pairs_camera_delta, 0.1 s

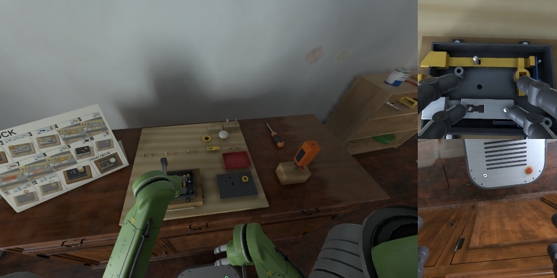R 102 428 579, 0 68 73, -100 2 -3, 126, tips 18 -74 147, 18 74 147, -18 74 147, -18 -74 147. L -139 176 603, -6 23 97, 99 -8 9, 59, tips 18 37 147, 18 -37 146, -18 -31 148, -18 32 148. Base. Camera 1600, 0 -68 -73

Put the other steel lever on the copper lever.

R: position x=+0 y=+0 z=+0 | L: position x=+0 y=+0 z=+0 grip=+1 thumb thumb_x=+0 thumb_y=+1 thumb_z=+0 index index_x=+0 index_y=-1 index_z=+0 middle middle_x=+0 middle_y=-1 middle_z=+0 ring ring_x=+0 ring_y=+1 ring_z=+0 | base forward=+0 left=+0 turn_left=+0.0
